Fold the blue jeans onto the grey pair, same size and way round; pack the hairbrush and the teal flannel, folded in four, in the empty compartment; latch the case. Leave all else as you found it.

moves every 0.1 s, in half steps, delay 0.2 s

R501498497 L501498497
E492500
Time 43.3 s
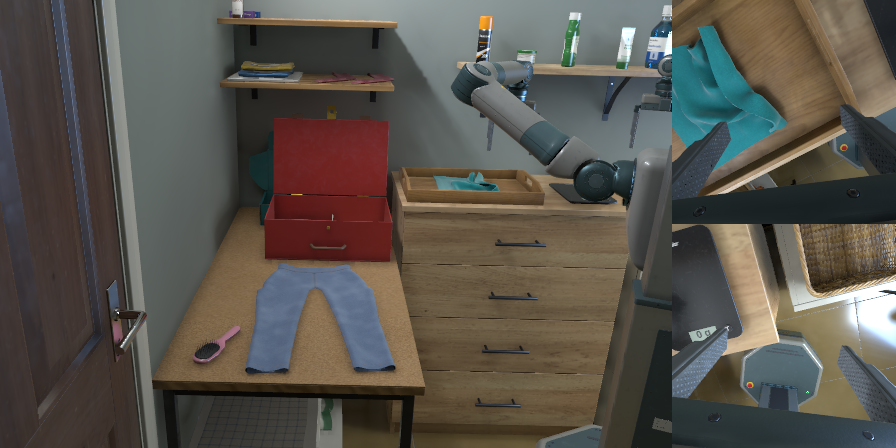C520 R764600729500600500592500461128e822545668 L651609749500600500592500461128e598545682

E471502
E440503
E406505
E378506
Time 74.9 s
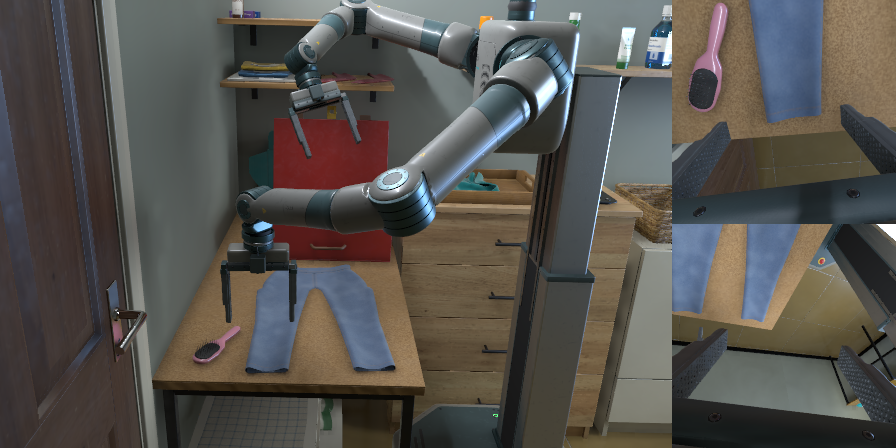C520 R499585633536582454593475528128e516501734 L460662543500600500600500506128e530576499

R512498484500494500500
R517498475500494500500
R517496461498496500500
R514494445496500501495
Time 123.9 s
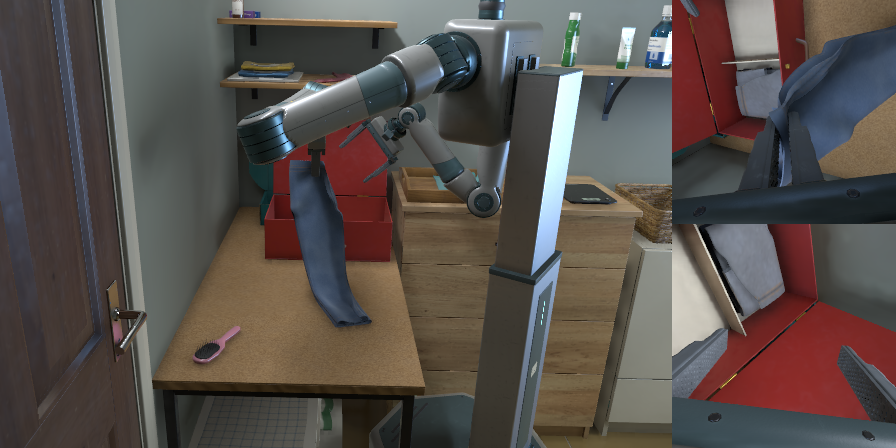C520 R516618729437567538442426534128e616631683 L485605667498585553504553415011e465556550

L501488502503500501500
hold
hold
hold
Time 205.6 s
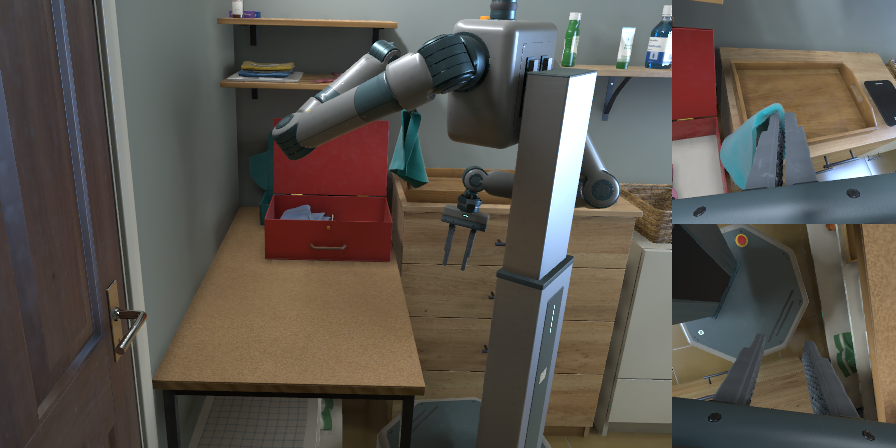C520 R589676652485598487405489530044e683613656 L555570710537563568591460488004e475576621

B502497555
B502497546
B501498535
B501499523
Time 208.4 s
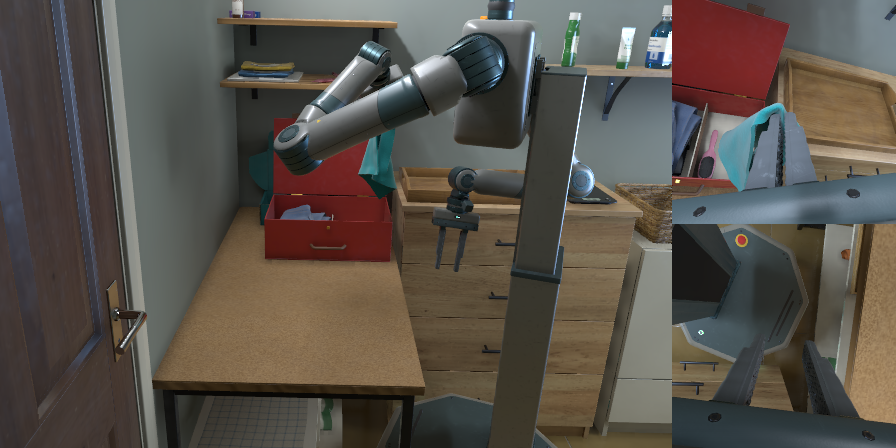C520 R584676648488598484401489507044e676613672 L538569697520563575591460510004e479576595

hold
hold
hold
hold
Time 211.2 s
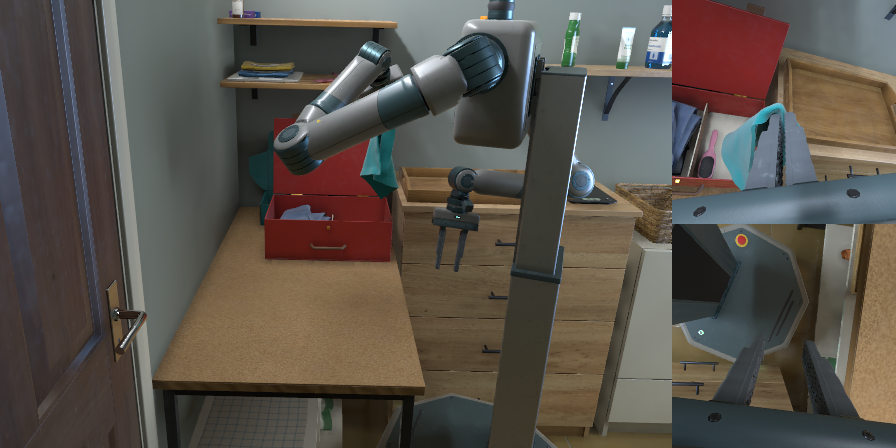C520 R584676648488598484401489507044e676613672 L538569697521564574591459509004e479575595

L510506481473514487500
L511508479468516485500
L512510476467516483500
L511512474467516481500
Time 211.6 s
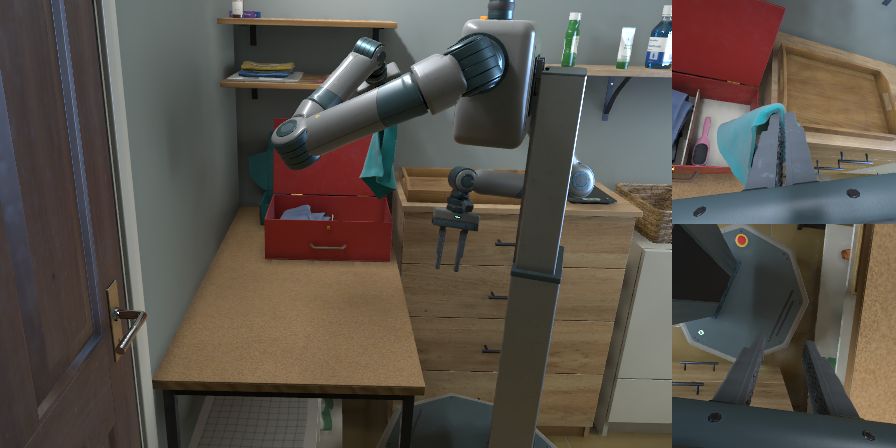C520 R584676648488598484401489507044e676613672 L539571695529570565589455509004e477570597

L510514470467516481500
L511516468466518483500
L511516468466518483500
L508518467466518483500
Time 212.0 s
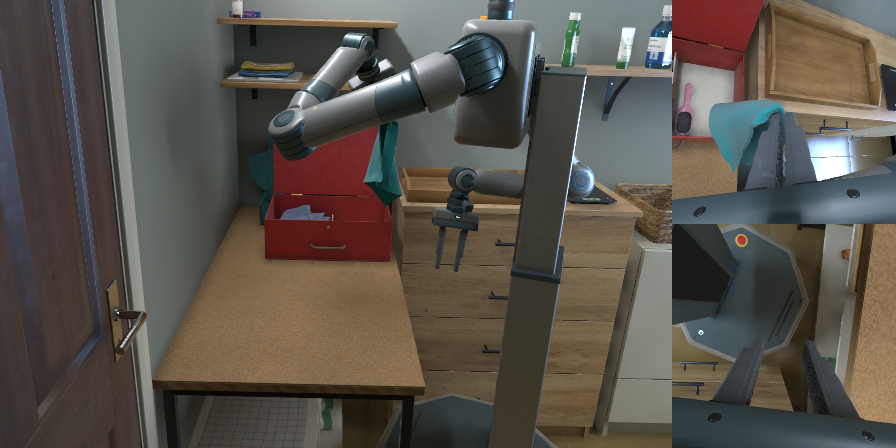C520 R584676649488598484401489507044e676613672 L540573690542578547585448511004e475566599

L508518467467516481500
L508520465467516481500
L507522463467518483500
L507524463468518485500
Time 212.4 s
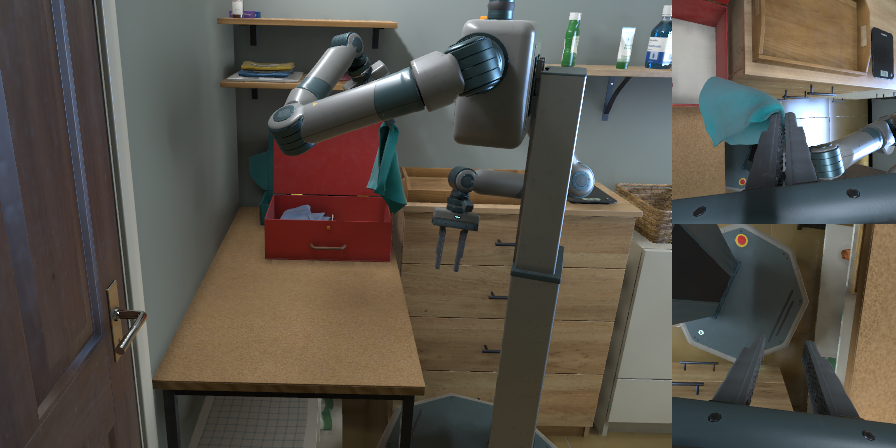C520 R584676649488598484401489507044e676613672 L541576685554580526580441513004e475565601

L505534464474516493500
L501546465482514503500
L497570465491512514500
L492592464498512522500
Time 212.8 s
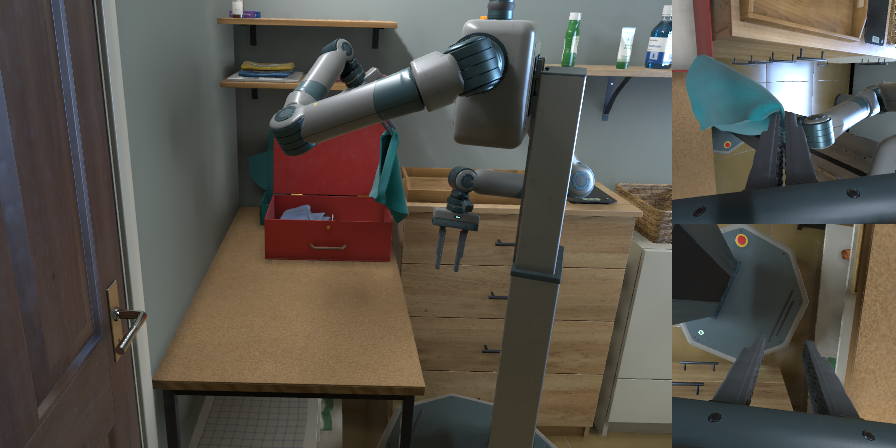C520 R584676649488598484401489507044e676613672 L542581679562578506577438516004e476566603

L490610463501512525500
L485618463502512527500
L483616462502510527500
L483602462501510525500
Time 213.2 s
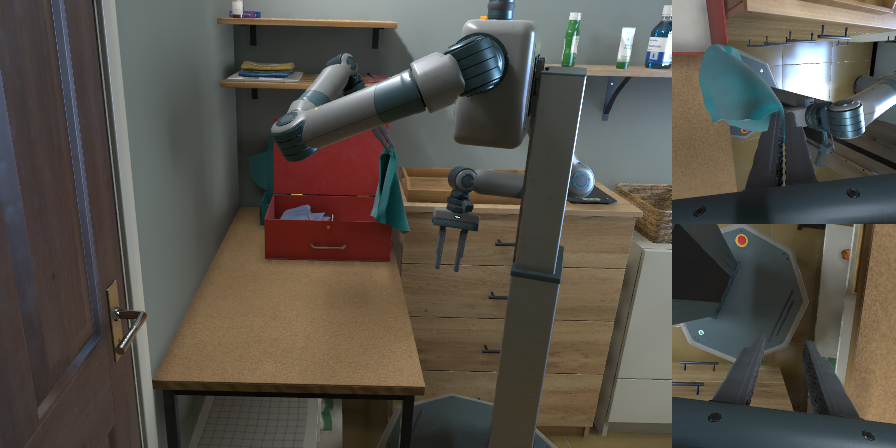C520 R584676648488598484401489507044e676613672 L540597673552585500585448511004e478572598

L488566470501506519500
L493532483
hold
hold
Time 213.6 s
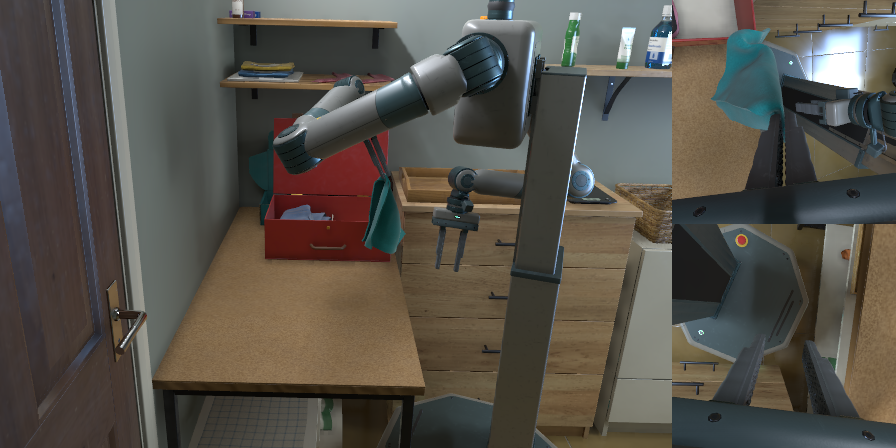C520 R584676648488598484401489507044e676613672 L537613667541591499591459506004e479576593

hold
hold
L489524483502502506500
L474552465503504512500
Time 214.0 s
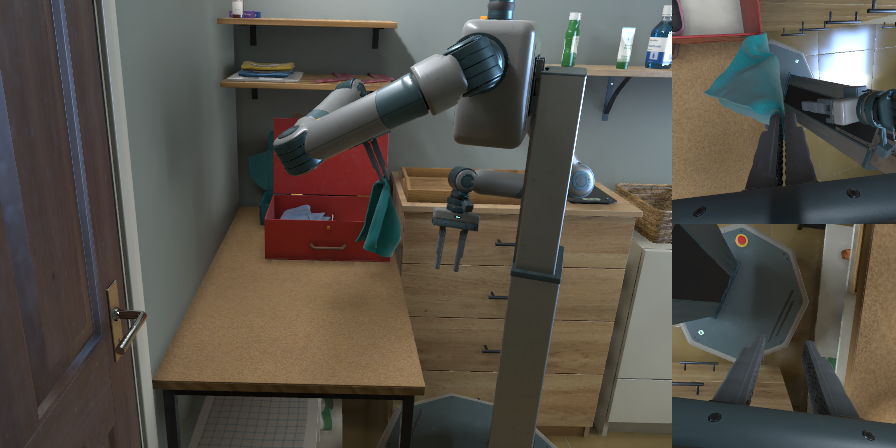C520 R584676649488598484401489507044e676613672 L537614667540592499591460506004e479576593

L457570450501506514500
L446572444502506516500
L436572439503506518500
L431572439503504518500
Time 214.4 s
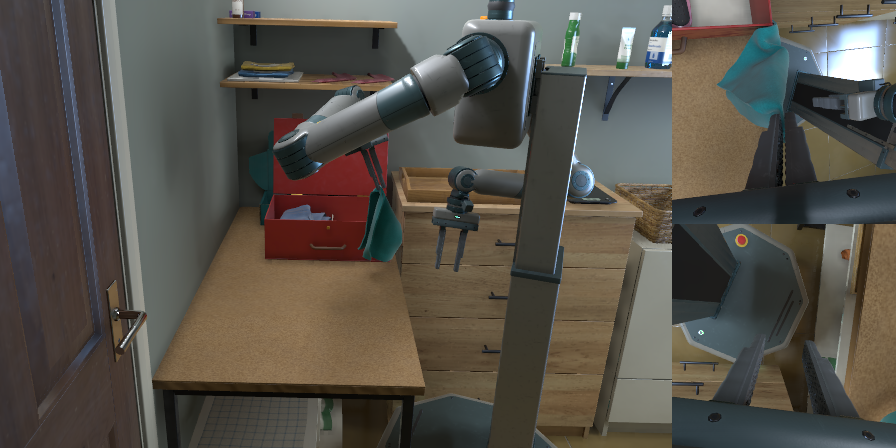C520 R584676648488598484401489507044e676613672 L532622661535594499594465504004e479578584

L427570438501504519500
L427568438501506519500
L429568440501506519500
L432570441502504516500
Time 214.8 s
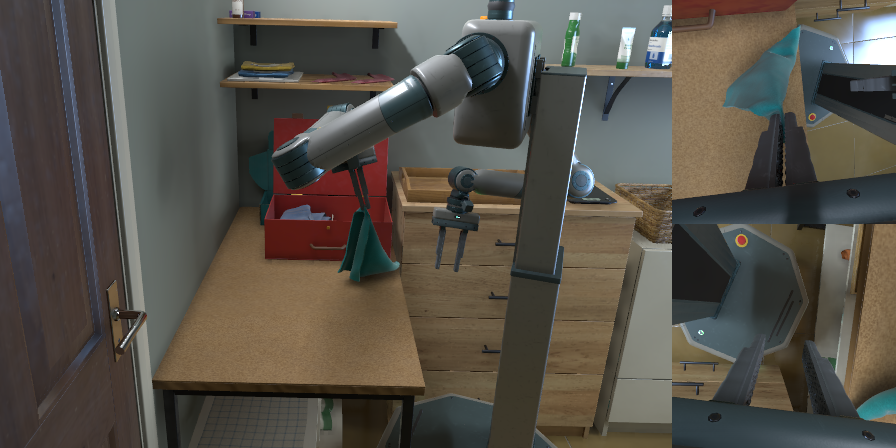C520 R584676648488598484401489507044e676613672 L520635651526597499597474501004e481579569

L437572443501502514500
L441576443501502513500
L444578445501502513500
L447578446501500513500
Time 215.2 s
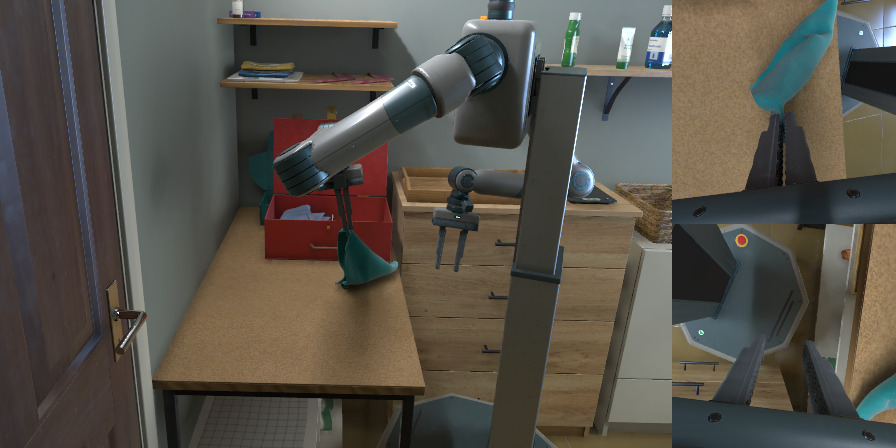C520 R584676648488598484401489507044e676613672 L508647641517598500598483498004e483579557

L447578446500500511500
L447578448500500511500
L447578446500500511500
L444574445500500511500
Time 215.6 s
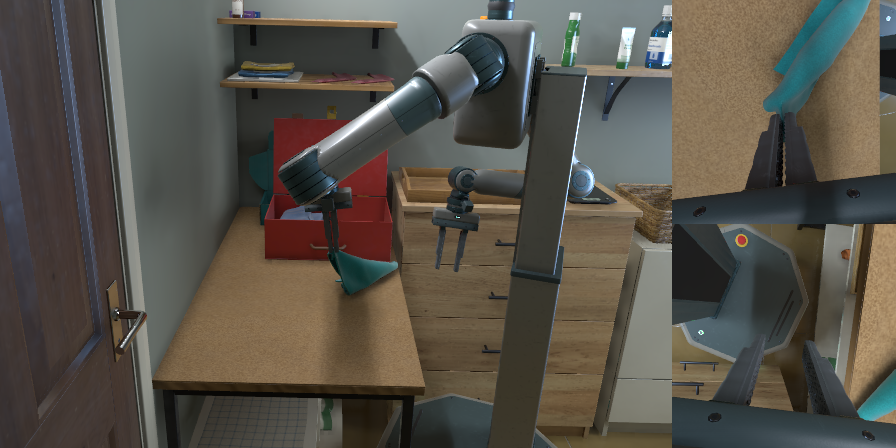C520 R584676648488598484401489507044e676613672 L498661632512599500599488498004e487581548

L443570443500500511500
L441566442500500511500
L440560440500500511500
L437556437502500510500
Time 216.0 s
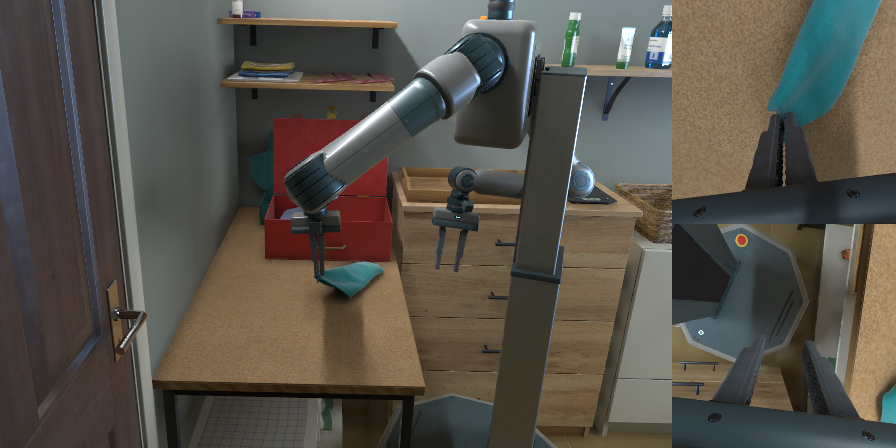C520 R584676648488598484401489507044e676613672 L488674622506600499600494498004e491582542

L438546440501500508500
L444538445500500506500
L458526458500500506500
L472518472
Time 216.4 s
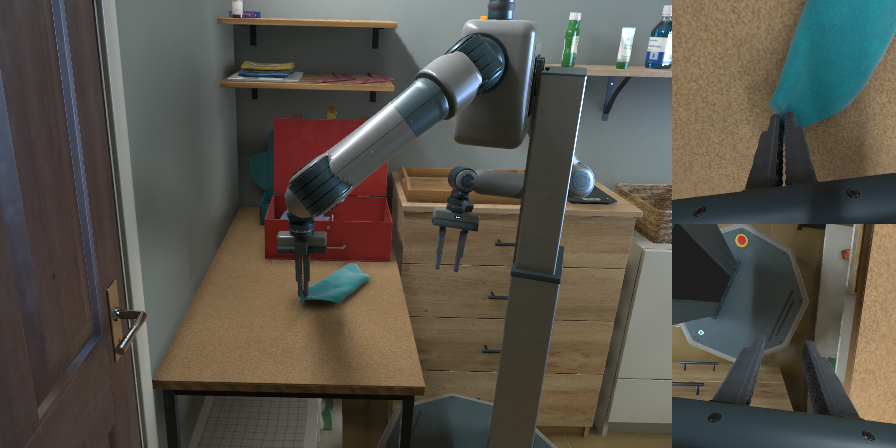C520 R584676648488598484401489507044e676613672 L478683612502600500600498497004e493581536

L486508486
hold
hold
hold
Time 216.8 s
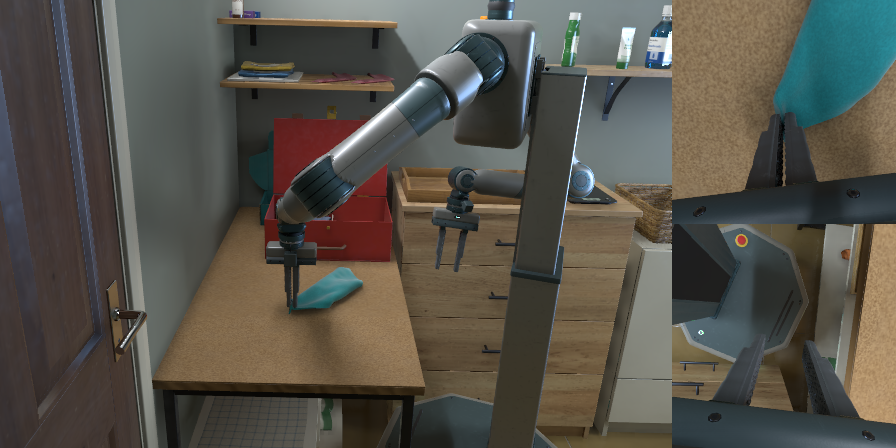C520 R584676648488598484401489507044e676613672 L473687607500600500600500497004e494581535

hold
hold
hold
L501496504
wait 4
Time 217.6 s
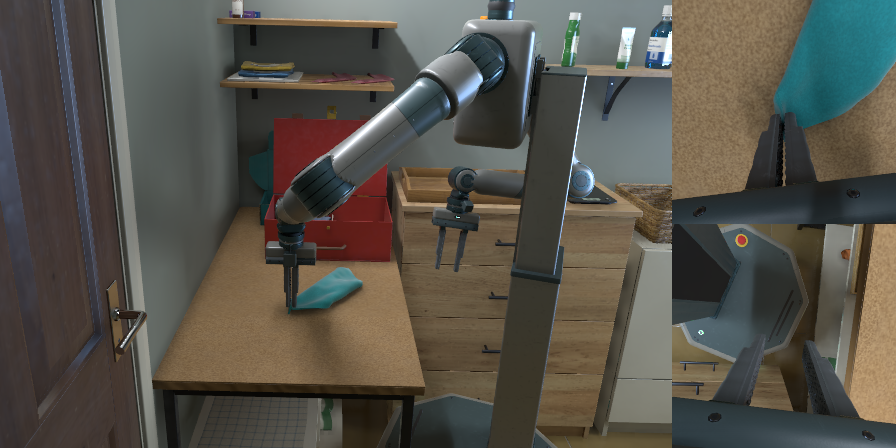C520 R584676648488598484401489507044e676613672 L473686607500600500600500497004e494581535

L503488503500502500500
L507478508500504500500
L515456516498510501500
L522438524498516501500
L528420532500522500500
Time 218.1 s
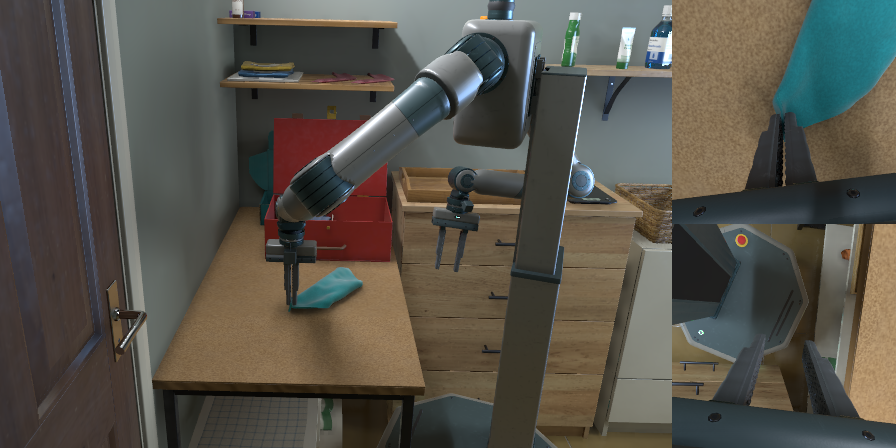C520 R584676648488598484401489507044e676613672 L473683609500600500600500495004e493580535

L532410537500526500500
L535406540500528500500e472464511
L538408541500528500500
L538412543499532498500
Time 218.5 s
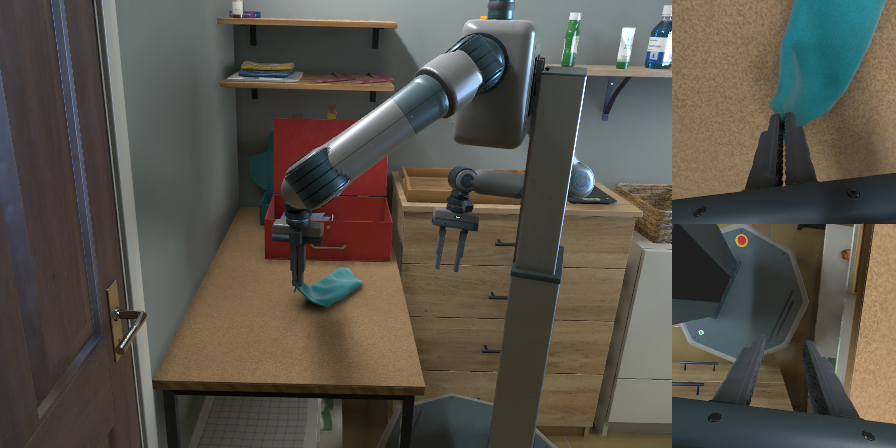C520 R584676648488598484401489507044e676613672 L478669614499600500598501481004e490575535

L540416547499536498500
L540418549497540499500
L543422550498542501500
L545424549500542500500
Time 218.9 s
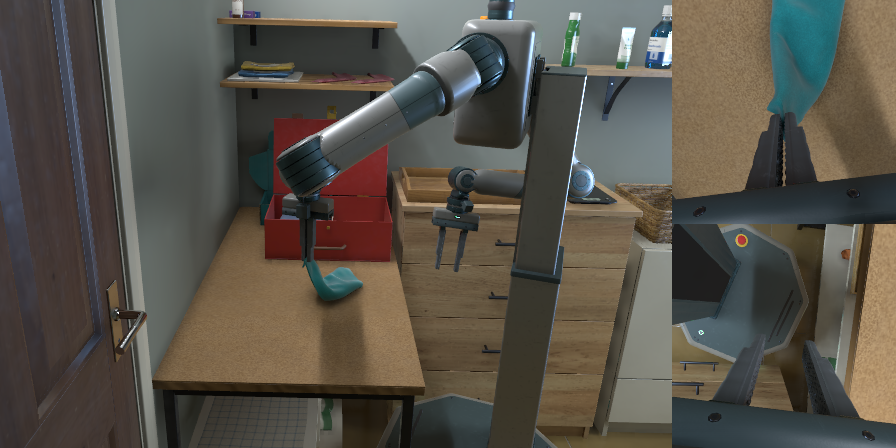C520 R584676648488598484401489507044e676613672 L484655622500600500593500462004e485570539

L544428552500542500500
L543432550500542500500
L540436549499542498500
L537440546499542498500
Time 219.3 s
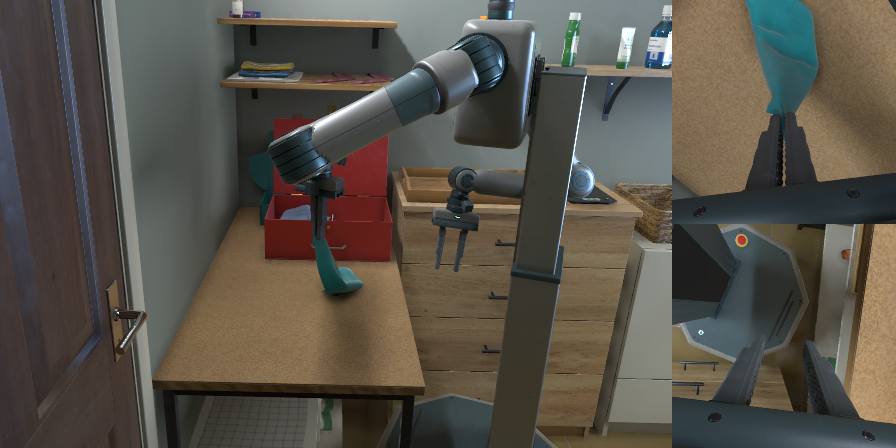C520 R584676648488598484401489507044e676613672 L491642630499600500580501441004e480567547

L535444544500542496500
L533448541500542494500
L530452540502540493500
L530454540502540493500
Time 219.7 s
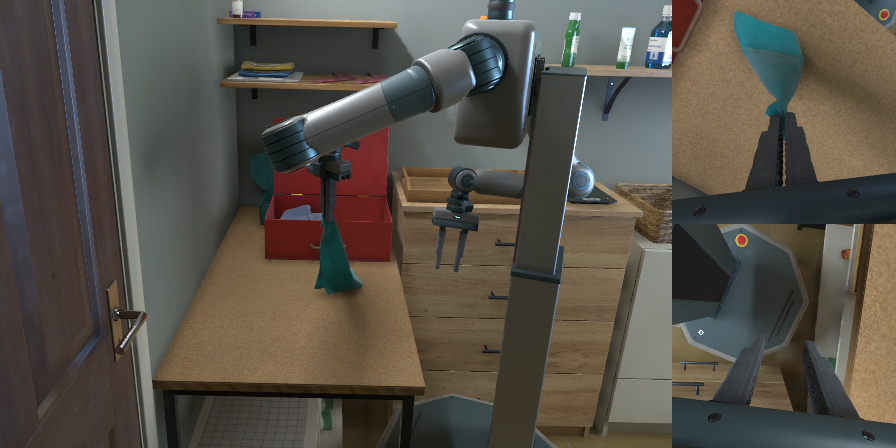C520 R584676648488598484401489507044e676613672 L497633638501600500563499423004e476563556

L527458537502540493500
L524462534502538493500
L522470528502534493500
L517478521502526493500
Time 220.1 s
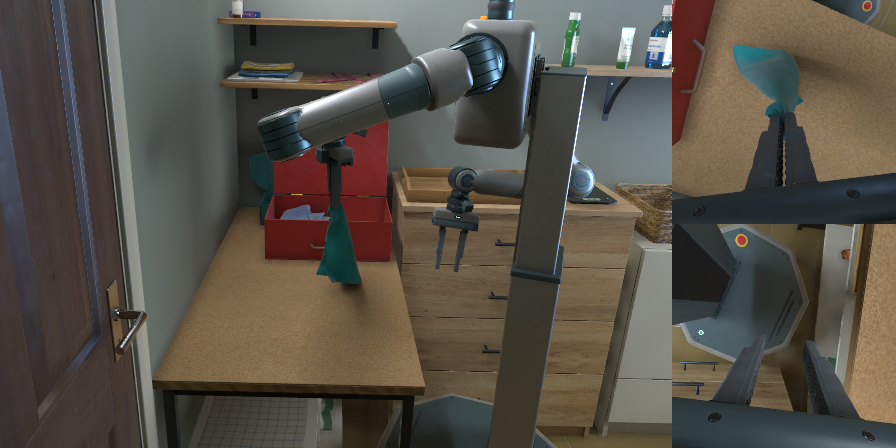C520 R584676648488598484401489507044e676613672 L502626644505600500544498410004e473560564

L511486513500518496500
L507492506
hold
hold
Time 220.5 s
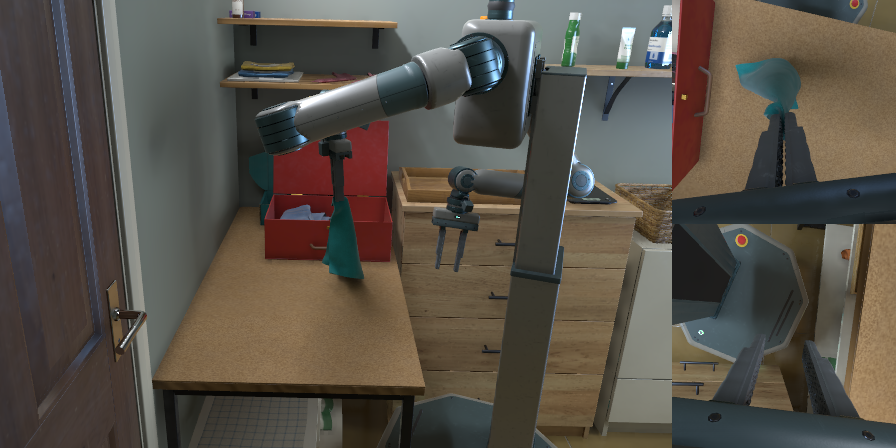C520 R584676648488598484401489507044e676613672 L504623647508600500532497405004e472558567

hold
L503498501
hold
hold
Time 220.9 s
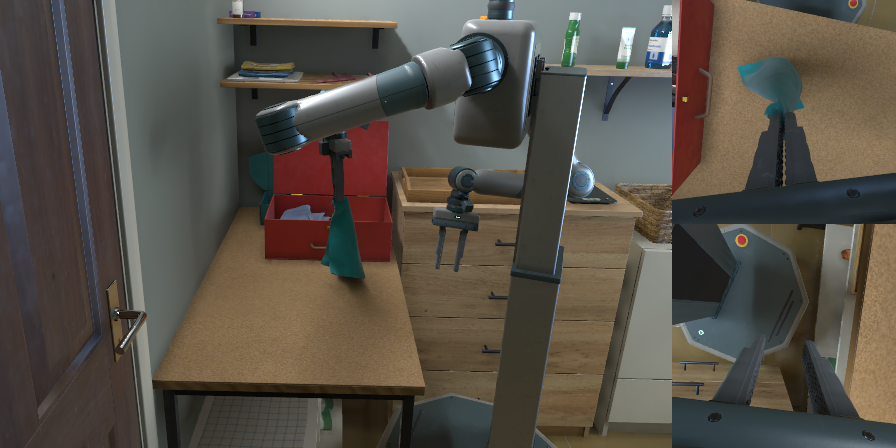C520 R584676648488598484401489507044e676613672 L504623647508600500532497405004e472558567

hold
hold
hold
hold
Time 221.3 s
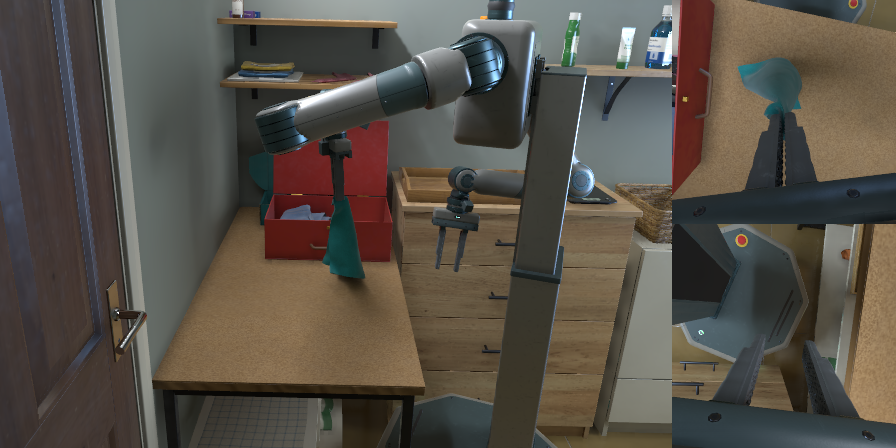C520 R584676648488598484401489507044e676613672 L504623647508600500532497405004e472558567

hold
hold
hold
hold
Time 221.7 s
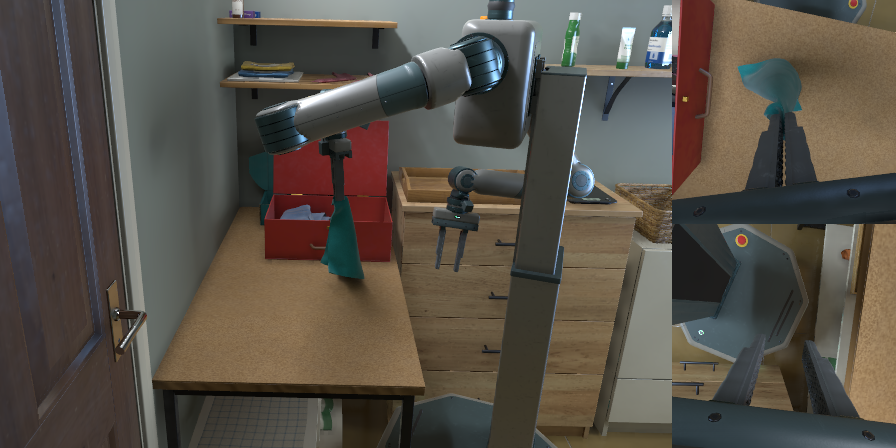C520 R584676648488598484401489507044e676613672 L504623647508600500532497405004e472558567

hold
hold
hold
hold
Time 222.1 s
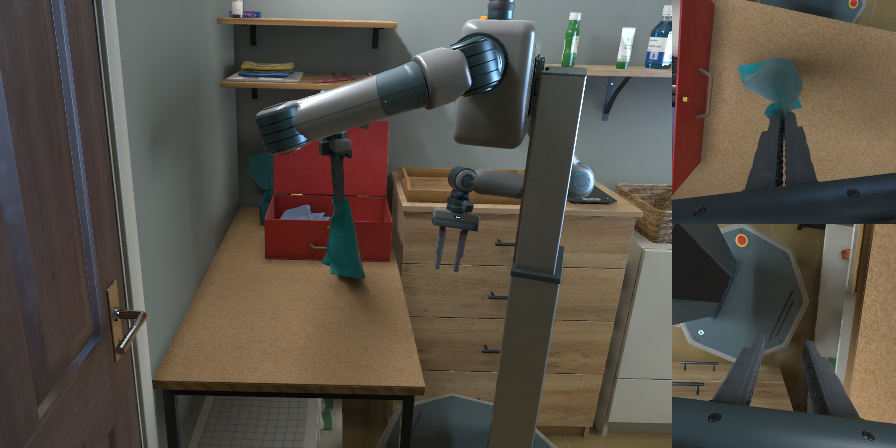C520 R584676648488598484401489507044e676613672 L504623647508600500532497405004e472558567

hold
hold
hold
hold
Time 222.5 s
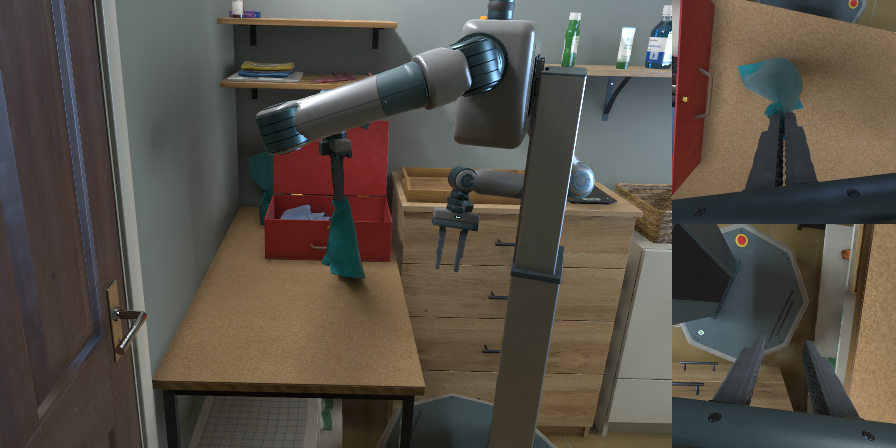C520 R584676648488598484401489507044e676613672 L504623647508600500532497405004e472558567

hold
hold
hold
hold
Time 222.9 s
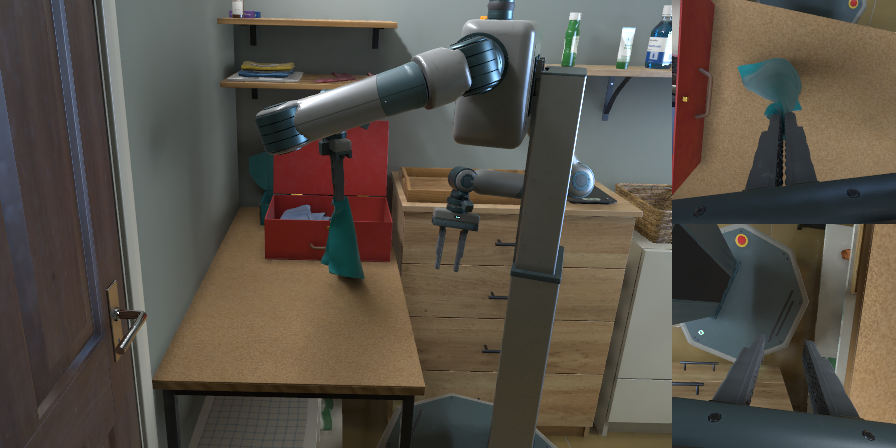C520 R584676648488598484401489507044e676613672 L504623647508600500532497405004e472558567

hold
hold
hold
hold
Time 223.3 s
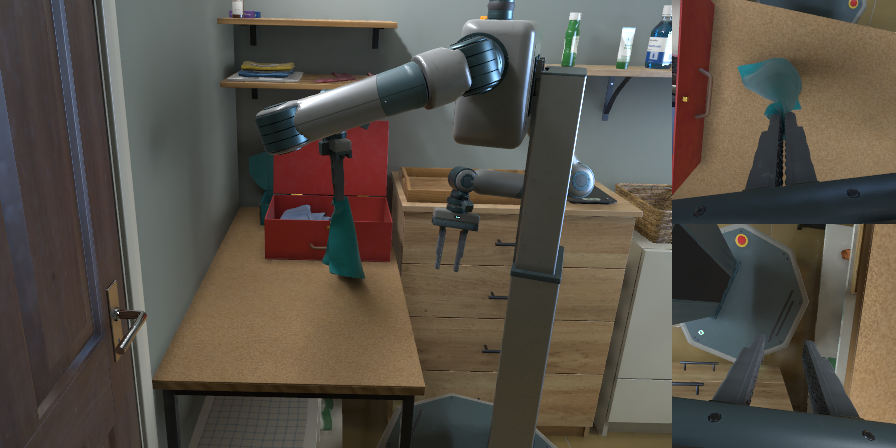C520 R584676648488598484401489507044e676613672 L504623647508600500532497405004e472558567

hold
hold
hold
L502506499
L502516495
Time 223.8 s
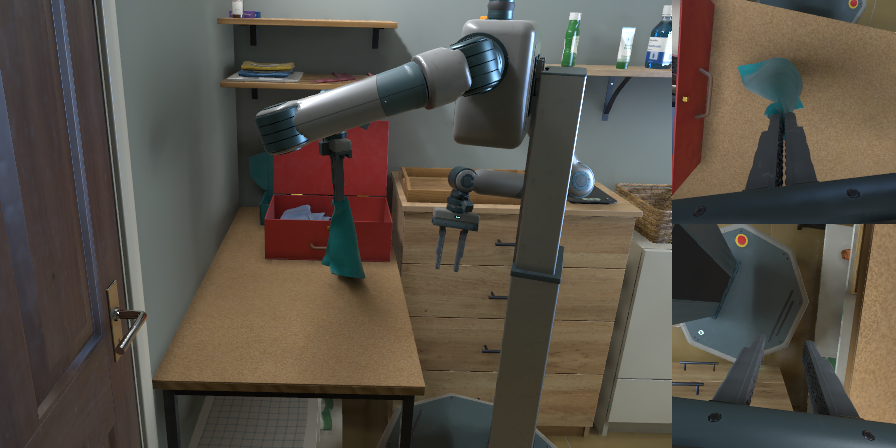C520 R584676648488598484401489507044e676613672 L504623647508600500532497405004e472558567

L503534490501502502500
L502552484501502504500
L504566477
L504576471500500506500
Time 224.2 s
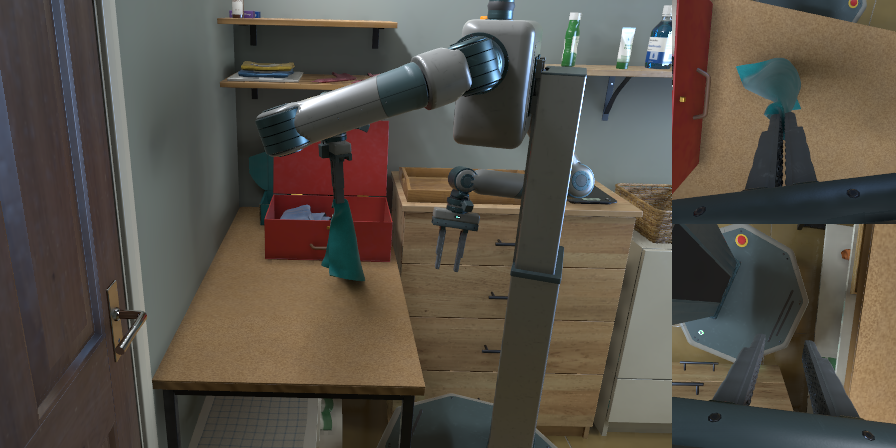C520 R584676648488598484401489507044e676613672 L504627646508600500532497405004e473561565

L508578467500498506500
L513574463500496506500
L523570459500494504500
L529568454500494504500
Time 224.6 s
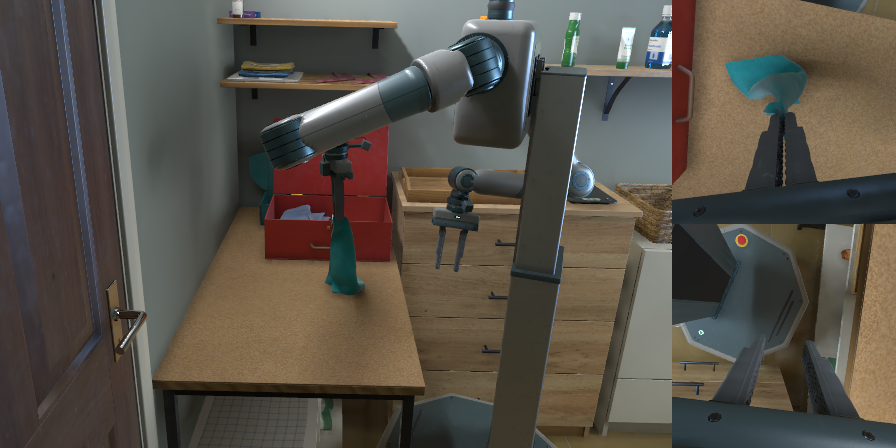C520 R584676648488598484401489507044e676613672 L504640641505600500532498405004e477568560

L539566451500494504500
L544564448500494504500
L547562445500494504500e532532455
L549560444500494504500e534532455
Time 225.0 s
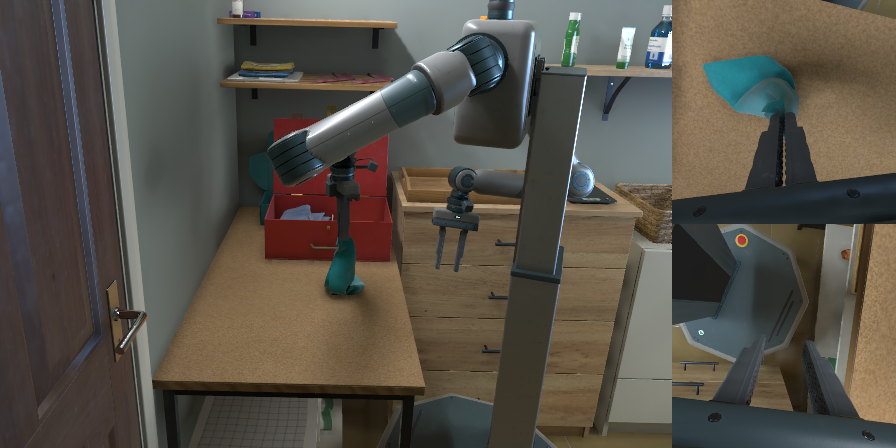C520 R584676648488598484401489507044e676613672 L509652633503600500536499407004e482574553

L547560443500492504500e536530454
L547560443501492504500
L543558445501490502500
L543558445501488502500
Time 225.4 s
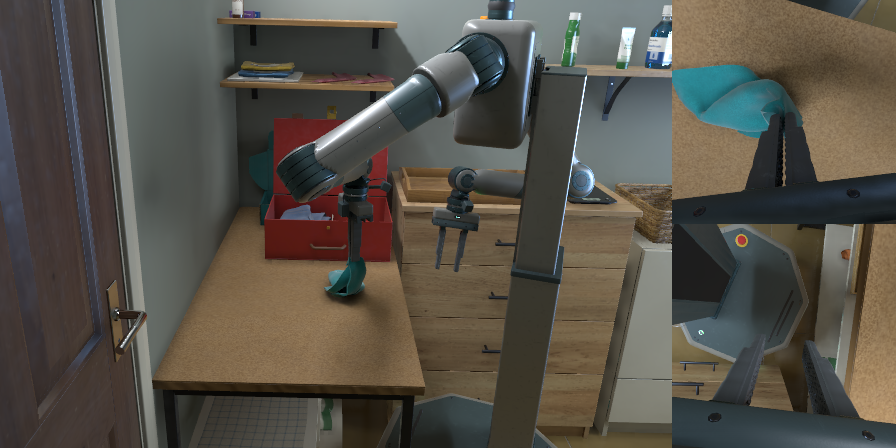C520 R584676648488598484401489507044e676613672 L516662623501600500540500408004e488580545

L542556443500486500500
L544556442500486500500
L544556442500486500500
L544554442501486502500
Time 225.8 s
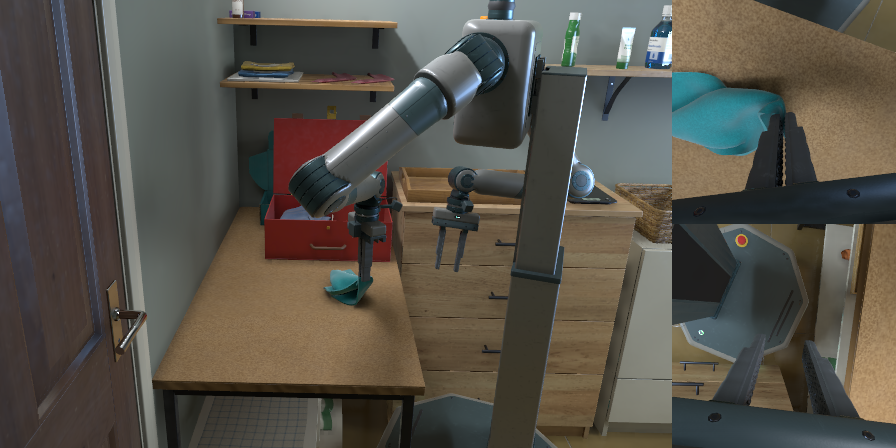C520 R584676648488598484401489507044e676613672 L523673613500600500546500411004e495584536

L541550445501488502500
L537542451500490500500
L529530463500492500500
L520520475500494500500
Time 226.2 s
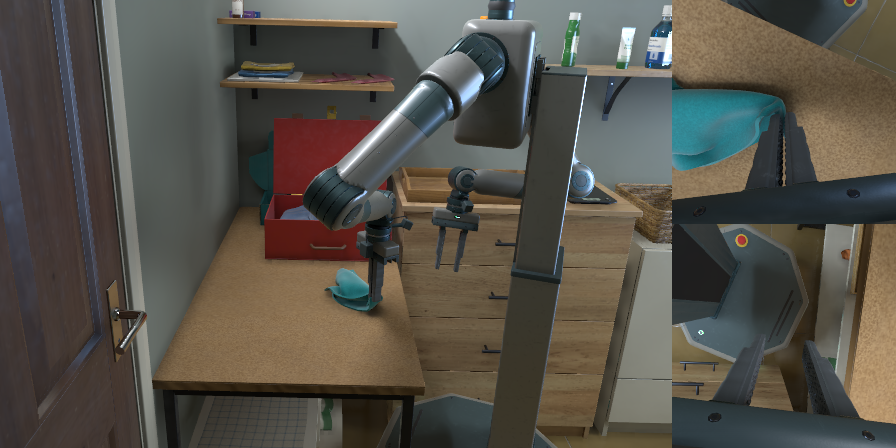C520 R584676648488598484401489507044e676613672 L530682604500600500552500415004e502587529

L512510487
hold
hold
hold
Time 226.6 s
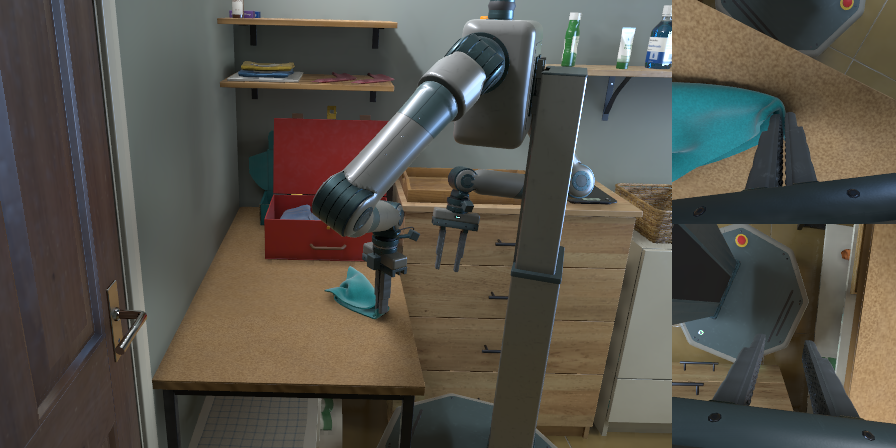C520 R584676648488598484401489507044e676613672 L533685599500600500555500417004e505587526

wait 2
Re498504507
Re492514540
Re482524574
Re471530597
Re465530602
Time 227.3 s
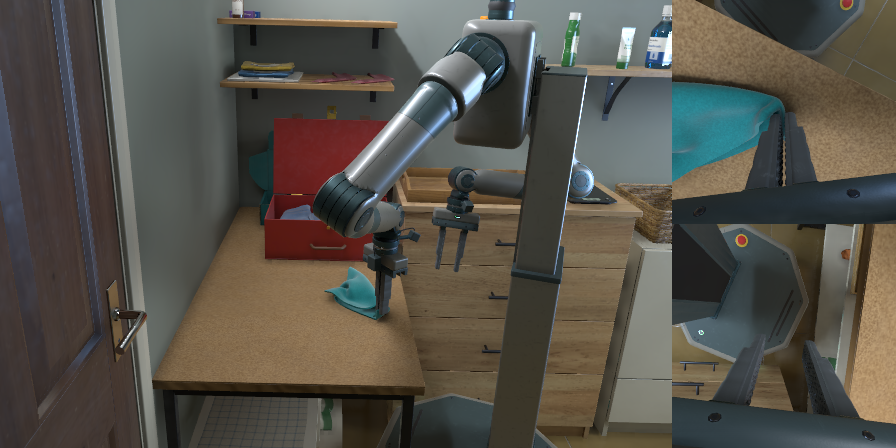C520 R584676648488598484401489507044e675615677 L533686599500600500555500417004e505587526

Re458528602
Re451526601
Re446522598
R502500499e442520593
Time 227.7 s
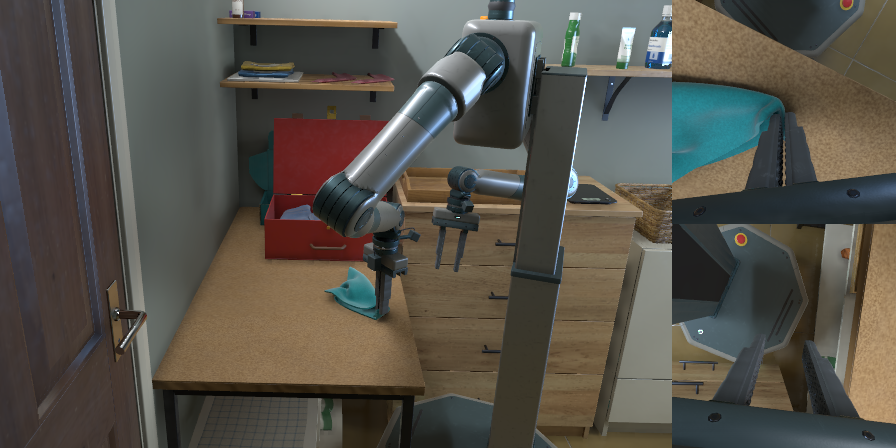C520 R584676648488598485401489507044e668620694 L533686599500600500555500417004e505587526

Re439516590
Re435514586
Re431510583
Re428508580
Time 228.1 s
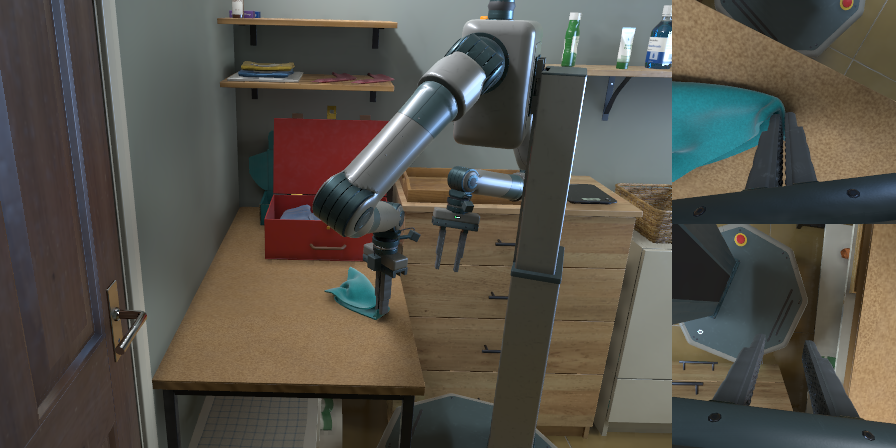C520 R584676648488598485401489507044e658623710 L533686599500600500555500417004e505587526

Re424506575
Re420506570
R501498504e419502566 L501498504
Re416500561
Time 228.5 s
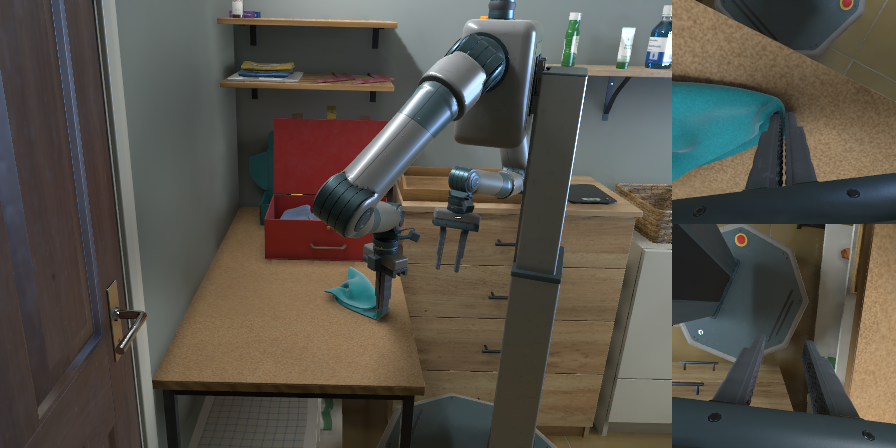C520 R584676648488598485401489507044e646624722 L533686599500600501555501417004e505587526

Re415496557
Re413494551
R506498498500500500500
hold
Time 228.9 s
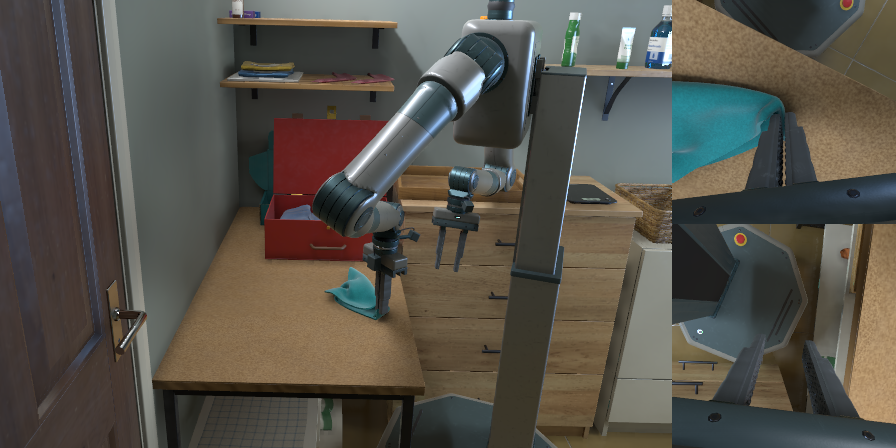C520 R584676649488598485401489507044e638624728 L533686600500600500555500417004e505587526

hold
R501500502
hold
R501498502 L503496501
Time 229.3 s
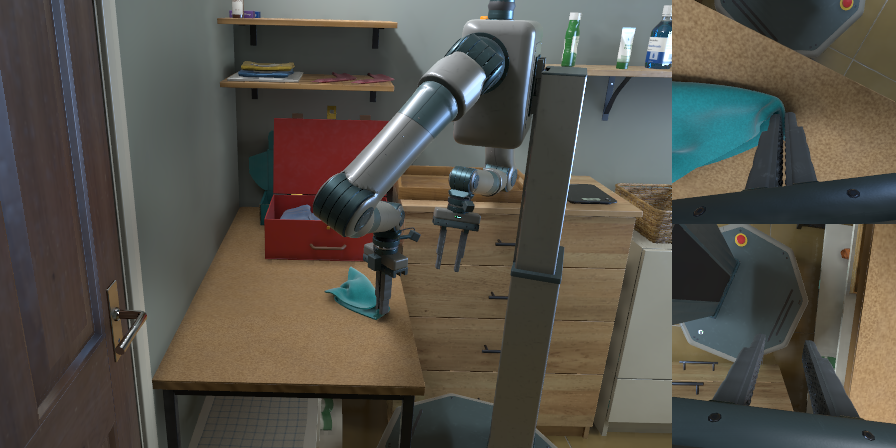C520 R584676648488598485401489507044e639624728 L533686599500600500555500417004e505587526

R502488499e496490501 L503488501e500490500
R502478499e496478501 L503476501e500478500
R502472499e496472501 L502472499e500472500
Re498478501 L502480499
